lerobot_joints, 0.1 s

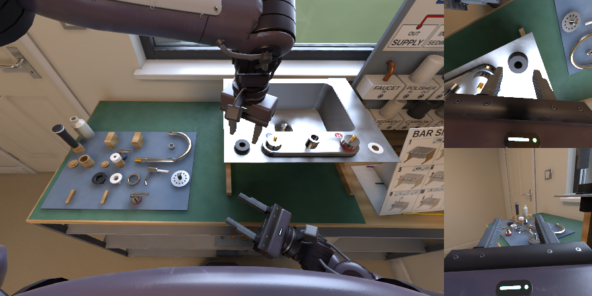R joints -30 62 -38 129 10 34 21, 287 -38 184, 46 86 20, 88 -47 0, 57. L joints 127 1 -111 90 -69 36 -30, 445 -57 283, 1 -1 -100, 49 87 0, 51. Torso joints 764. Base. Head 0 53. Camera 128 -2 647, 60 0 -80, 0 -100 0
{"right_j1.pos": -30.2, "right_j2.pos": 61.5, "right_j3.pos": -37.7, "right_j4.pos": 129.4, "right_j5.pos": 9.6, "right_j6.pos": 34.1, "right_j7.pos": 21.2, "right_grip.pos": 52, "left_j1.pos": 127.1, "left_j2.pos": 1.1, "left_j3.pos": -110.9, "left_j4.pos": 90.3, "left_j5.pos": -69.1, "left_j6.pos": 36.1, "left_j7.pos": -30.2, "left_grip.pos": 46, "t1.pos": 764.0, "forward.pos": 0.0, "left.pos": 0.0, "turn_left.pos": 0.0, "pan.pos": 0.0, "tilt.pos": 53.0}

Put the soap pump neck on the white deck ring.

{"right_j1.pos": -30.2, "right_j2.pos": 61.5, "right_j3.pos": -37.6, "right_j4.pos": 129.4, "right_j5.pos": 9.6, "right_j6.pos": 34.1, "right_j7.pos": 21.3, "right_grip.pos": 52, "left_j1.pos": 127.5, "left_j2.pos": 1.0, "left_j3.pos": -110.8, "left_j4.pos": 89.9, "left_j5.pos": -69.5, "left_j6.pos": 36.8, "left_j7.pos": -30.6, "left_grip.pos": 46, "t1.pos": 764.0, "forward.pos": 0.1, "left.pos": -0.2, "turn_left.pos": 0.0, "pan.pos": 0.1, "tilt.pos": 52.9}
